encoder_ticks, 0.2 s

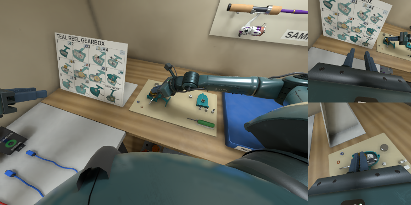R joints 58 63 -78 111 -127 28 22, 527 -185 61, 63 49 -60, 62 -79 0, 6. L joints 27 54 -6 134 -112 76 13, 448 208 242, 67 -48 -57, -58 -81 0, 30. Torso joints 349. Base. Head -20 49. Camera 103 -27 475, 62 -23 -75, -35 -94 0
2713,2764,1159,3315,599,2369,2299,6,2359,2664,1984,3577,778,2916,2197,30,349,0,0,2048,1817,2601

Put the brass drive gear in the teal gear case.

2710,2762,1154,3307,606,2358,2286,5,2358,2664,1985,3577,778,2915,2197,30,349,0,0,2048,1817,2601
